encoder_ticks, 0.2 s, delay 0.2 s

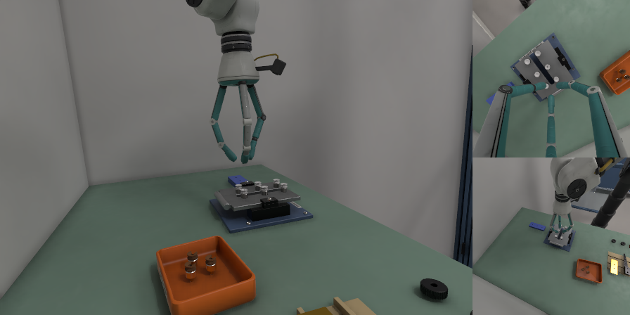R joints 103 -24 128 92 -103 -57 -81, 503 -352 1004, 0 0 -100, 93 36 0, 25, tips 0 -19 200, 16 10 200, -16 9 200. Torso joints 533. Base. Camera 713 191 1111, -33 -92 -19, -94 35 -6
3217,1779,3508,3089,880,1399,1123,25,0,-19,200,16,10,200,-16,9,200,533,0,0,2048

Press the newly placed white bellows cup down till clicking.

3270,1790,3480,3123,845,1355,1096,77,0,-48,200,42,24,200,-41,24,200,532,0,0,2048
